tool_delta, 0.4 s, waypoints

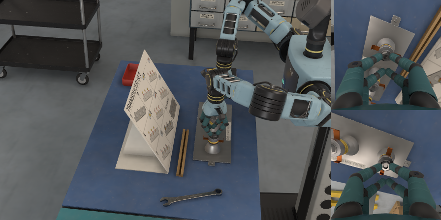R 245 1075 1627, 0 100 0, -20 0 98, 12, tips 18 -14 131, 19 14 131, -19 7 128, -19 -7 128. L 195 1077 1403, 0 100 0, -98 0 -21, 13, tips 19 15 131, 19 -14 131, -19 -7 128, -19 6 128. Base. Camera 1164, 1 58 82, 100 -2 0

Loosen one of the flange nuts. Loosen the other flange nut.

R511517500500499367488t500508497i500489496m500497499r500503499 L510516499500501374487t500493497i500512495m500504498r500497498 B500500500
